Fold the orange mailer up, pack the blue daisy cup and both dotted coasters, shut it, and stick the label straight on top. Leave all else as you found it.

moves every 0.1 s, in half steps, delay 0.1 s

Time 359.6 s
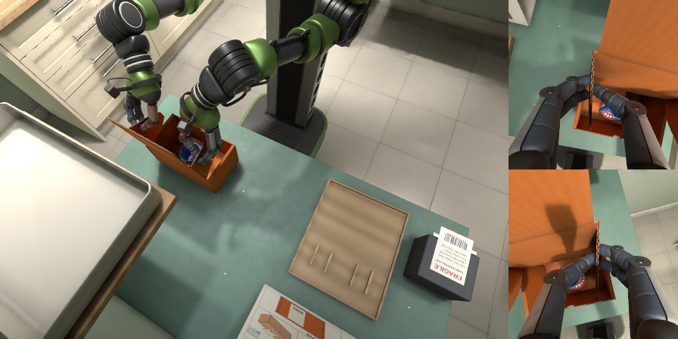C566 R422636340468586461422500562000t500498644i512514648m488514645e459609450 L460636318482587453407501536000t500505643i512490648m488488645e547608396

R513506515485492499500 L506506519493508514500
R519512529471488499500 L515514532485512526500
R525520544461482498500 L525522544480516537500t500492497i500521490m500505498
R526526546457482501500 L527528545477518538500
R527532540460484505500 L524534541475514532500
R525536535462490510500 L519538538471510526500t500490495m500502499
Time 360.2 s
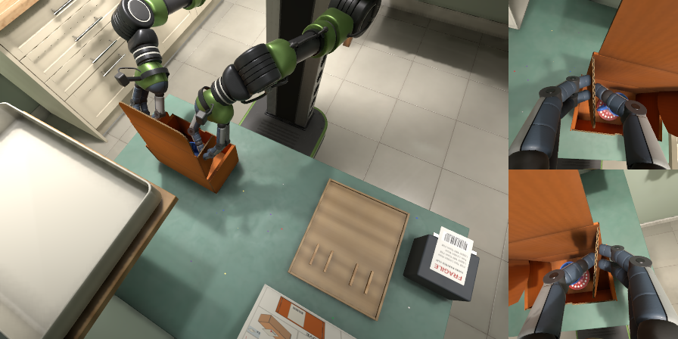C566 R425638346472577443417511555000t500498644i512514647m488514645e465610464 L463638324464577447411488544000t500506644i512490647m488490644e558610407

R522540531467494513500m500500499 L518542536470504521500
R520544532470496516500 L517546533471504519500
R514548529471498517500t500508496m500496498 L517548529471502517500
R511550528471500519500 L518550522471500514500
R506550523474508521500 L516552517470492512500
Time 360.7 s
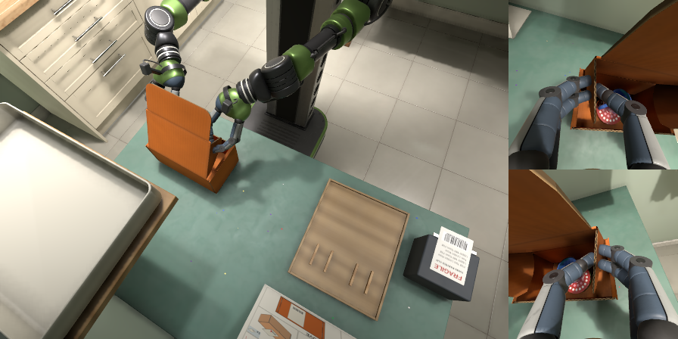C566 R429645353467556424414515549000t500497644i512514647m488513644e473608479 L468645330450556434415483550000t500507645i512491647m488491643e571609419

R504550520478512522500t500509495i500477490 L513552513470486507500t500489494i500522489m500501499
R503538513488512516500i500477489m500497499 L509538509479488503500
R501522507 L504524504
R502508501498502504500 L502510501496498498500i500519491m500503499
R500504500i500480491m500496498
